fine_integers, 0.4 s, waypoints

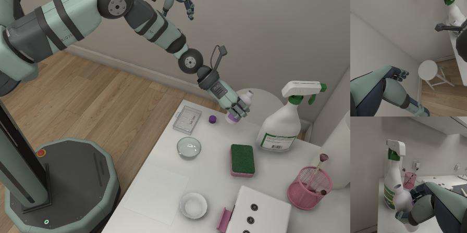R 662 -329 880, 65 -8 -76, 1 -99 11, 35, tips 13 15 104, 17 62 105, 3 63 105, -11 61 102. L 561 -39 1016, 0 0 -100, -100 0 0, 81, tips 13 10 103, 18 -89 104, 3 -89 105, -11 -90 102. Camera 274 -786 1497, 23 60 -77, 94 -34 2
66184,-32854,88019,28493,724,10508,3519,1283,1466,10449,1685,6205,10501,292,6285,10514,-1093,6124,10234,56118,-3850,101603,22217,-22211,-54,8060,1260,1027,10332,1776,-8898,10428,337,-8947,10526,-1057,-9014,10208

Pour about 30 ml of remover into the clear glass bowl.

60140,-34368,89357,29502,2636,8378,2055,1257,3676,9944,1672,4983,10230,346,5581,10292,-1039,5778,10139,56063,-3845,101635,22222,-22213,-28,8060,1260,1027,10332,1776,-8898,10428,337,-8947,10526,-1057,-9014,10208
